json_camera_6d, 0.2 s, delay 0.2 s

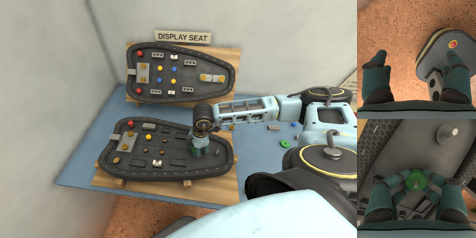R 79 133 635, 0 64 77, 38 71 -59, 21, tips 19 -19 129, 19 18 130, -19 17 130, -19 -18 130. L -285 789 599, 0 64 77, 54 -64 54, 112, tips 19 66 131, 19 -66 131, -19 -66 131, -19 66 131. Base. Head -29 50. Camera 1451, 0 -64 -77
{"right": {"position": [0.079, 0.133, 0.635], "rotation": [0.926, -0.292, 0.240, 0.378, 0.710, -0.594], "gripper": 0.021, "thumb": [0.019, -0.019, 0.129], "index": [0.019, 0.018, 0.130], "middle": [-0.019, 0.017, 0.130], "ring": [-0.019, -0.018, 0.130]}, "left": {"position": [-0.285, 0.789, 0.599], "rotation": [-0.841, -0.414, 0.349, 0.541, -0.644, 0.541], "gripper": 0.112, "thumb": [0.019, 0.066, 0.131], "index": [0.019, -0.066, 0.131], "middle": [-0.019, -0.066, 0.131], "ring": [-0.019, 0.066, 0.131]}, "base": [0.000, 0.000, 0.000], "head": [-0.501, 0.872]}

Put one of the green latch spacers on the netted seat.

{"right": {"position": [0.079, 0.133, 0.635], "rotation": [0.926, -0.292, 0.240, 0.378, 0.710, -0.594], "gripper": 0.031, "thumb": [0.019, -0.024, 0.129], "index": [0.019, 0.023, 0.130], "middle": [-0.019, 0.021, 0.130], "ring": [-0.019, -0.023, 0.130]}, "left": {"position": [-0.286, 0.789, 0.599], "rotation": [-0.841, -0.413, 0.349, 0.541, -0.644, 0.541], "gripper": 0.112, "thumb": [0.019, 0.066, 0.131], "index": [0.019, -0.066, 0.131], "middle": [-0.019, -0.066, 0.131], "ring": [-0.019, 0.066, 0.131]}, "base": [0.000, 0.000, 0.000], "head": [-0.501, 0.872]}
